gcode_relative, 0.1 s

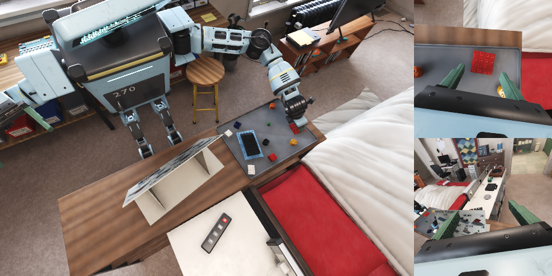R 387 -299 491, 86 39 -34, 42 -91 2, 110. L 522 652 69, 8 44 -89, 98 -19 -1, 79. Base. Camera 775 -24 896, -42 24 -87, 48 88 1

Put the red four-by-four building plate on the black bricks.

T2 G91 G1 X0.8 Y3.5 Z-5.2
